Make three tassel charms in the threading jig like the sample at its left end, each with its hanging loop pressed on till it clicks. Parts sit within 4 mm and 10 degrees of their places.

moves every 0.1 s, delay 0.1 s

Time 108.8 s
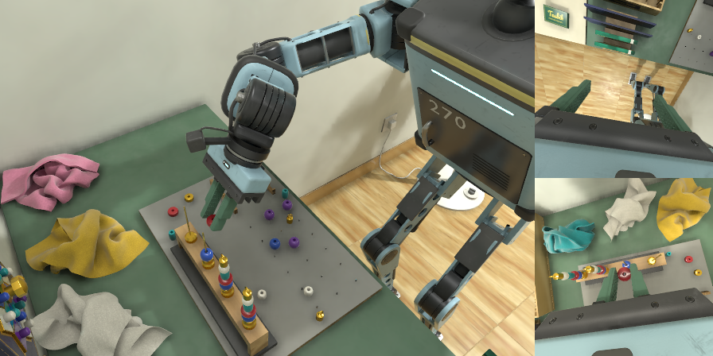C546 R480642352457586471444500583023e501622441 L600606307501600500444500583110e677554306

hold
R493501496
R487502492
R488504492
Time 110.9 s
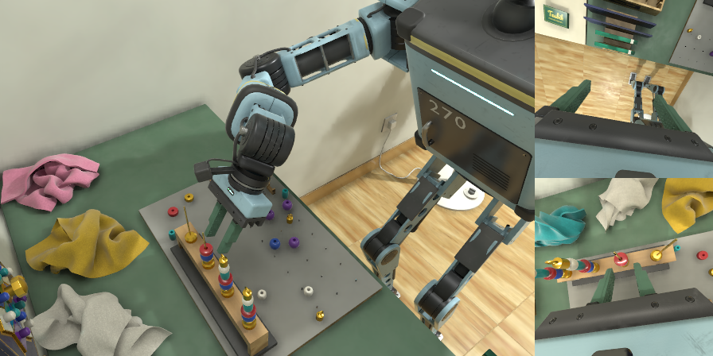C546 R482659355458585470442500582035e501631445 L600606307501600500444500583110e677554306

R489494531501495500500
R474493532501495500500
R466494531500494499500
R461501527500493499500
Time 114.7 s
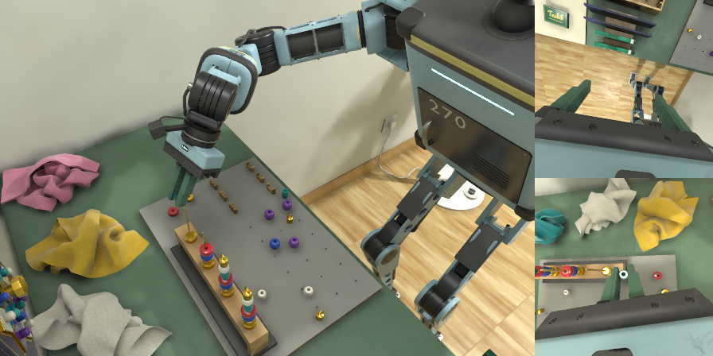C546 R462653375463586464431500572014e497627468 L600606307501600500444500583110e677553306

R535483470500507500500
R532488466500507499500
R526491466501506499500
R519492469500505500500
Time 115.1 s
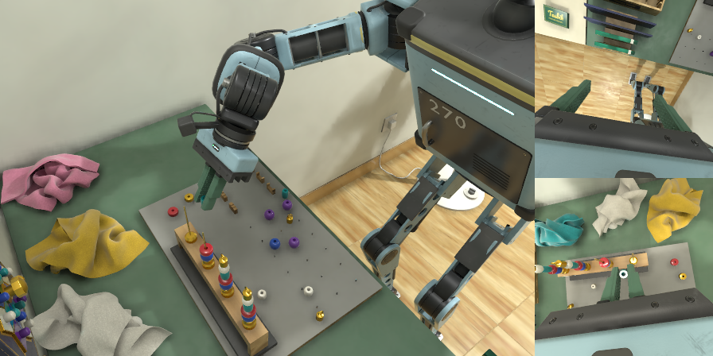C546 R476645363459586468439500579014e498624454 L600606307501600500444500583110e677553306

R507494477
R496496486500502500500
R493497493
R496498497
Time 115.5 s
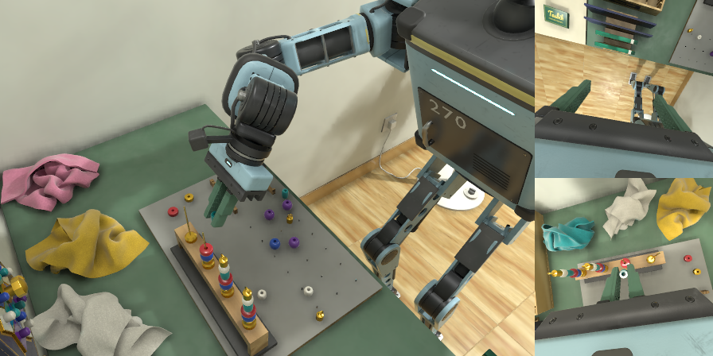C546 R480642353458586471443500582014e500621442 L600606307501600500444500583110e677553306

R499499499
R499499499
hold
hold
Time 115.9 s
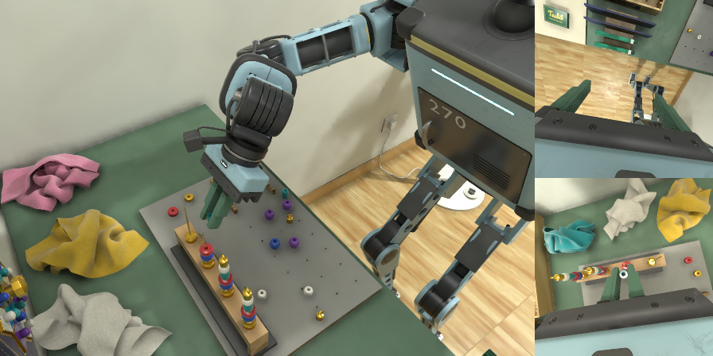C546 R479642352458586471444500583014e500620441 L600606307501600500444500583110e677553306

hold
R493501495
R487503491
R490507493
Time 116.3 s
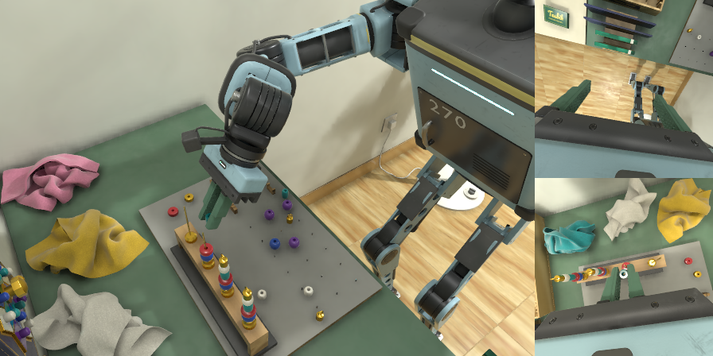C546 R478642351458586471444500583014e501620440 L600605307501600500444500583110e677553306

R495512497
R498519500
R499524500
R500527500
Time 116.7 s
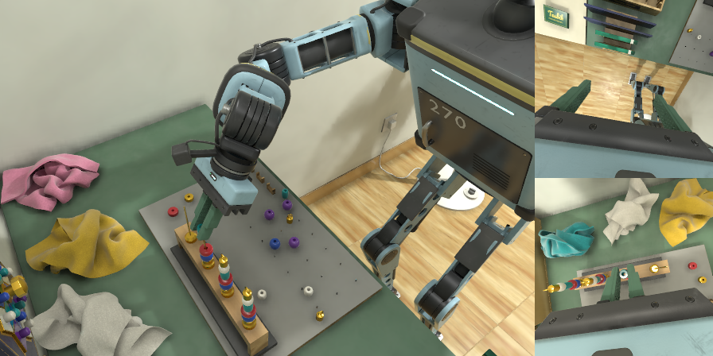C546 R475647349458586471443500583014e501622439 L600606307501600500444500583110e677553306

R500524500500501501515
R500515500500501500512
hold
hold
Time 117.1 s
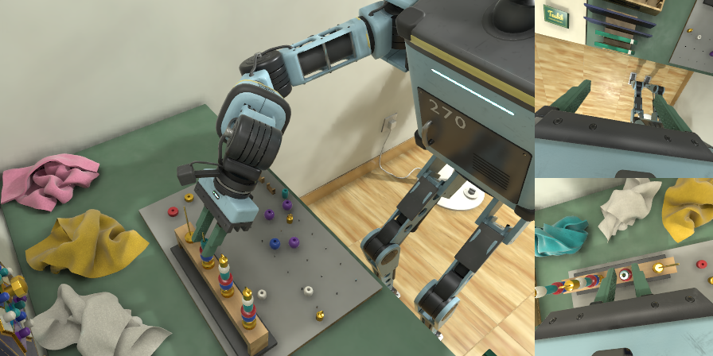C546 R475656349457586471444500583028e502627440 L600606307501600500444500583110e677553306

hold
hold
R509500506500500500504
R518500511
R525503510
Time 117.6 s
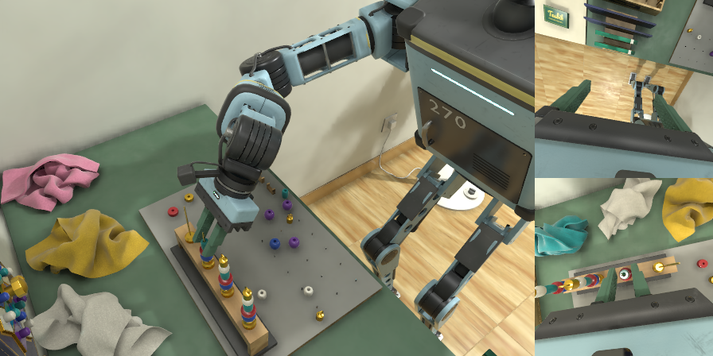C546 R476656350458586471444500583030e502627441 L600606307501600500444500583110e677553306

R529510504
R531521492
R531530481
R530534476
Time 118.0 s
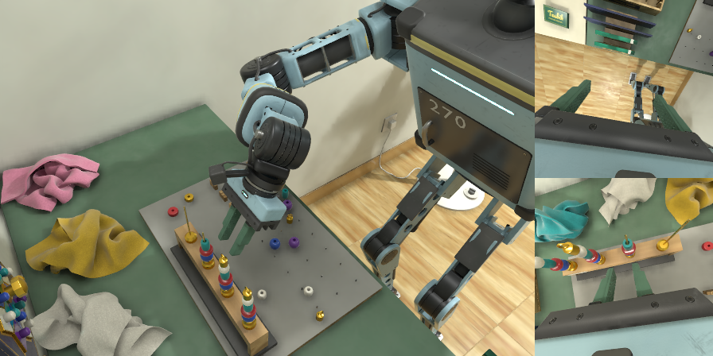C546 R488661351457586471444500583030e503631442 L600605307501600500444500583110e677553306

R528534478
R519528485
R509521493
R502513498
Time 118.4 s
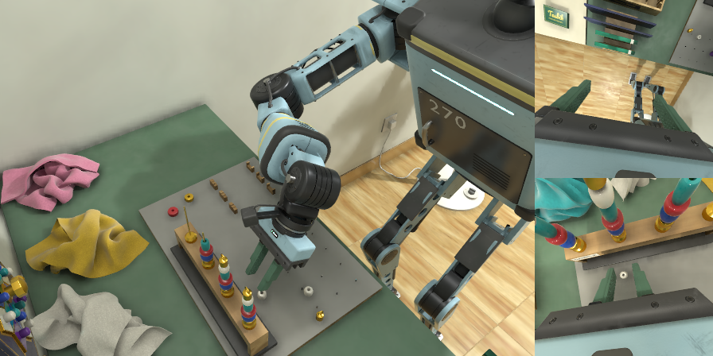C546 R500675342457586471444500583030e509639434 L600606307501600500444500583110e677553306

R501506499
hold
hold
R500500500
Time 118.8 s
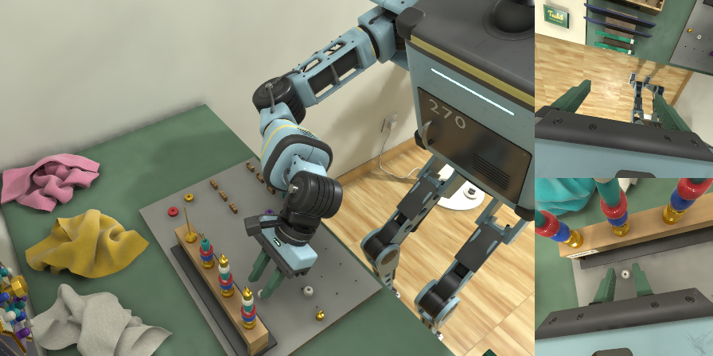C546 R500678342458586471444500583030e509640434 L600606307501600500444500583110e677553306

hold
R500502500
R500510500
R501518499
R501520500
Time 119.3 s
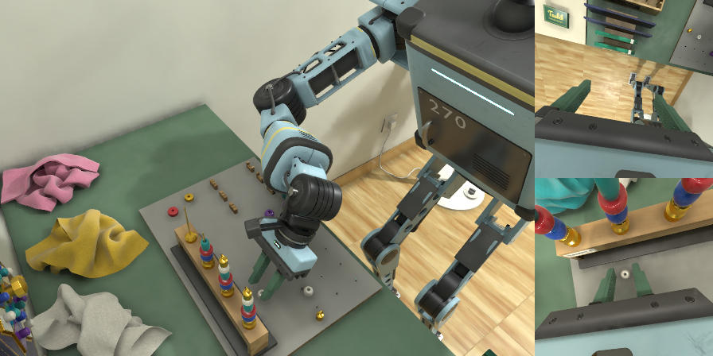C546 R500682342458586471444500583030e510641434 L600606307501600500444500583110e677553306

R500516500
R500509500
R500504500
hold
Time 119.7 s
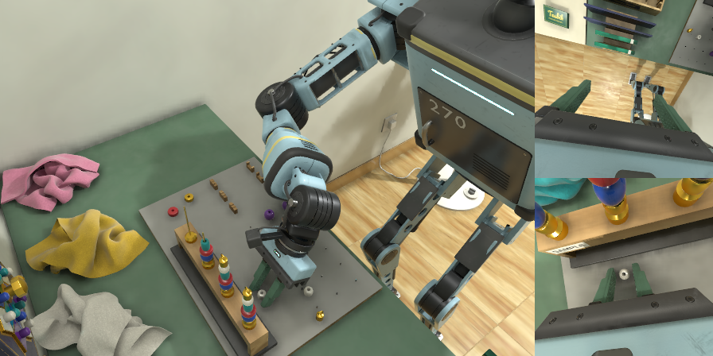C546 R500686342457586471444501583030e511643434 L600605307501600500444500583110e677553306

R500501500500500500481
hold
hold
hold
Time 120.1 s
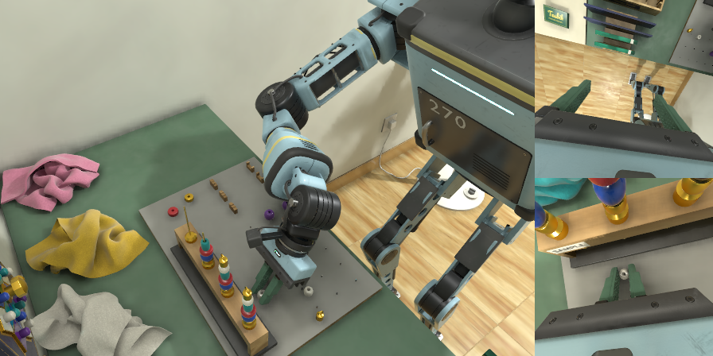C546 R500686342457586471444501583016e511643434 L600606307501600500444500583110e677553306

R500500500
R500492500501500500493
R499480501
R495466504
R489457509
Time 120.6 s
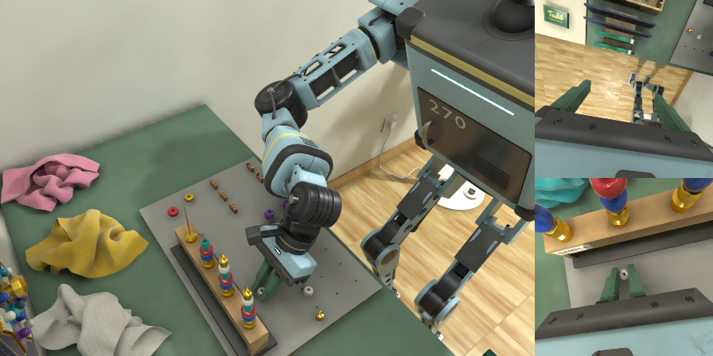C546 R500682342457586471444500583016e510642434 L600606307501600500444500583110e677553306

R483454513
R479455516500500500500
R478456517
R478457517
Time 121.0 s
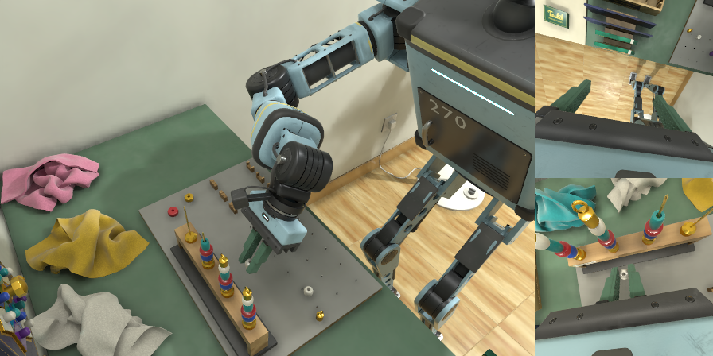C546 R494663347457586471444500583016e505633438 L600606307501600500444500583110e677553306

R478459515
R478464511500500500500
R480476503
R484487497
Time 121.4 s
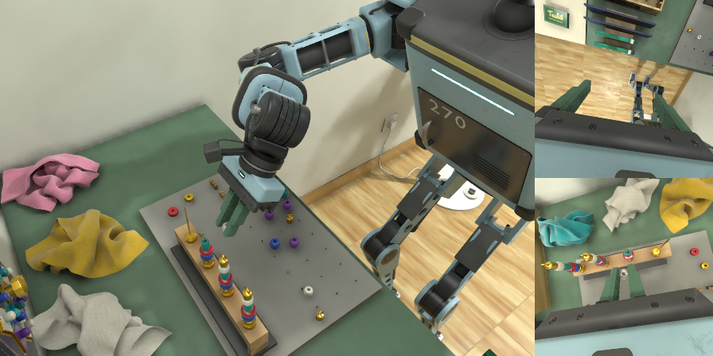C546 R484646353457586471444500583016e501624442 L600606307501600500444500583110e677553306

R491495495
R496497497
R498499499
hold
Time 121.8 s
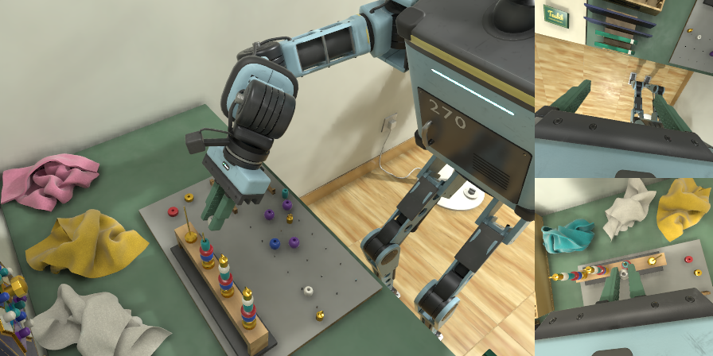C546 R479643352457586471444500583016e501621441 L600606307501600500444500583110e677553306

hold
hold
hold
R494501496
R488502492
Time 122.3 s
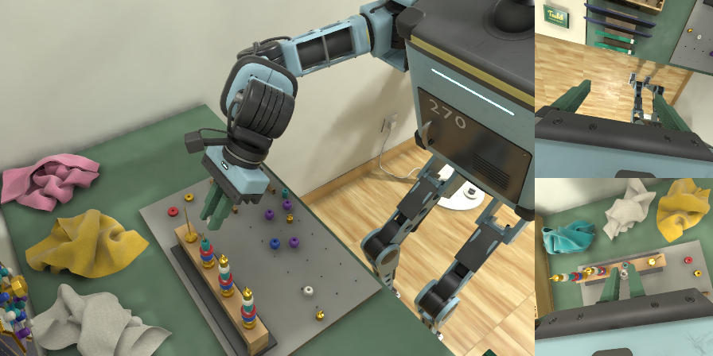C546 R479642352457586471444500583016e501621441 L600606307501600500444500583110e677553306

R489505493
R494508496
R497511499
R499513499
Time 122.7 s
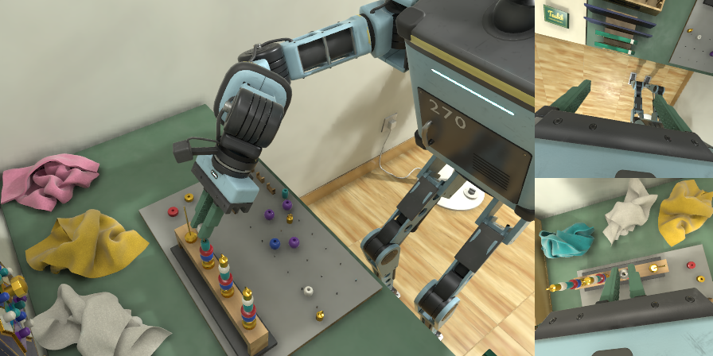C546 R475646349457586471444500583016e501622439 L600606307501600500444500583110e677553306

R500516500
R500516500500500500514
R500510500500500500512
hold
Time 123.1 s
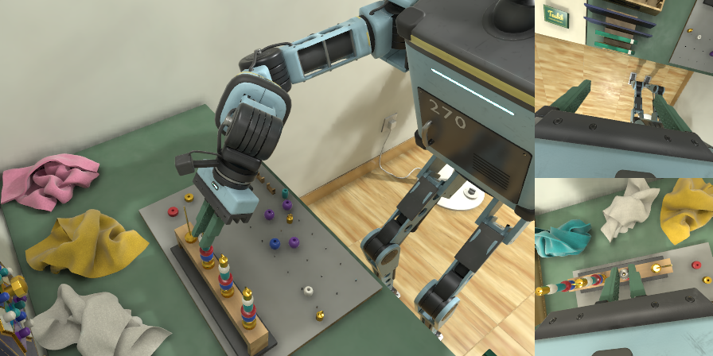C546 R475651349457586471444500583024e502624440 L600606307501600500444500583110e677553306

hold
hold
hold
R507499506500499500500
R517499510500497500500
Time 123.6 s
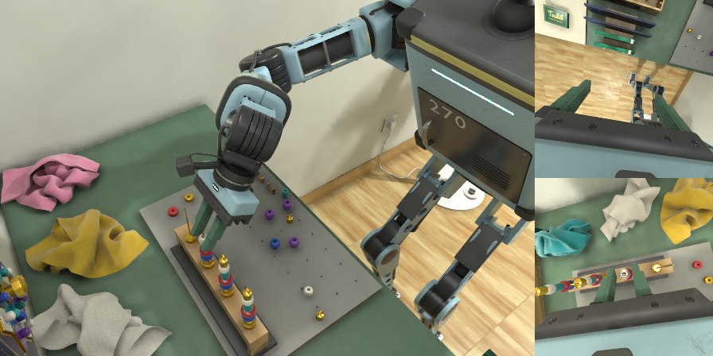C546 R475652349457586471444500583028e502625440 L600606307501600500444500583110e677553306

R527502510500494500500
R533506505500491500500
R536512494500487500500
R537517484500484500500
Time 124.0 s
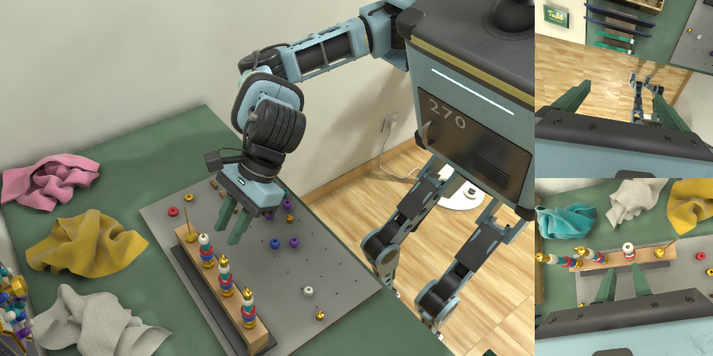C546 R489654352461585465433500574028e501629445 L600605307501600500444500583110e677553306

R538520479500483499500
R538520478500482499500
R537519478500482500500
R538519479500483500500
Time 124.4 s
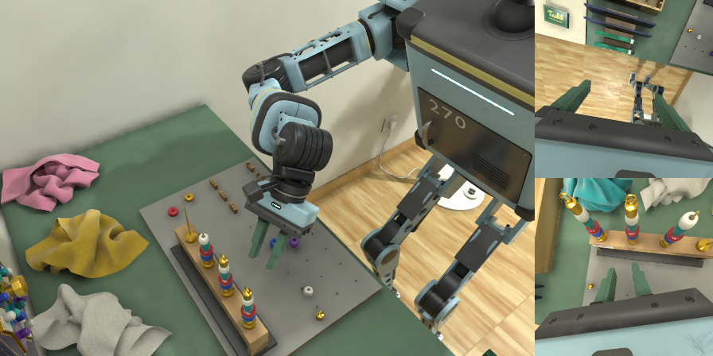C546 R503661344471586458418500557028e503632441 L600606307501600500444500583110e677553306

R537519479500483500500
R537520479500482500500
R536520480500483500500
R533519483500484500500
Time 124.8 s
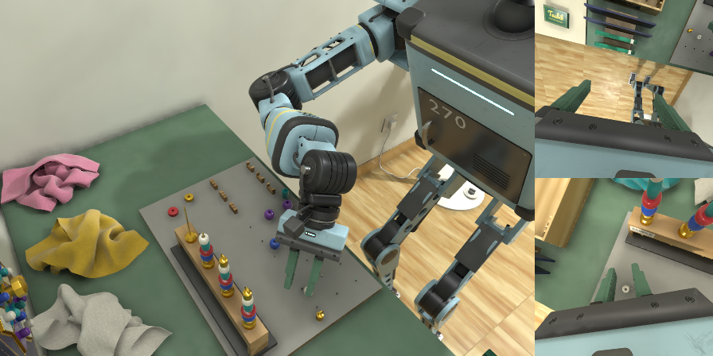C546 R519669335482586452406500534028e507636435 L600606307501600500444500583110e677553306

R523518489500488500500
R511517494499493499500
R504511498499497499500
R501505500500499500500
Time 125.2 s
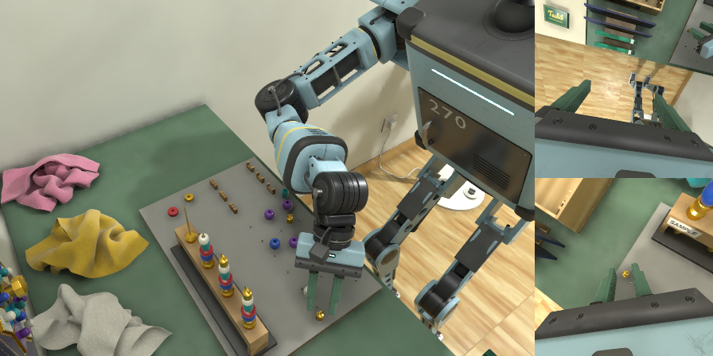C546 R528677330490586450402500520028e511640432 L600606307501600500444500583110e677553306

hold
hold
hold
R500510500
R500519501
